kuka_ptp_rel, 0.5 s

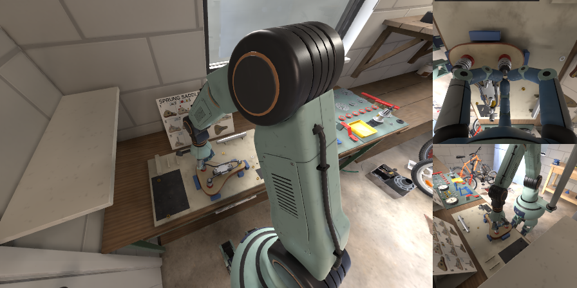R joints -14 21 115 -3 38 47, 412 107 119, 0 0 -100, 87 -50 0, 10, tips 0 -12 132, 12 7 132, -11 6 132. Torso joints 283. Base. Head -22 51. Camera 43 182 709, 59 -23 -77, -37 -93 0

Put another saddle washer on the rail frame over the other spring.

PTP_REL {A1 0.07, A2 1.40, A3 0.31, A4 -0.12, A5 -1.72, A6 0.08}
GRIP(0.0)
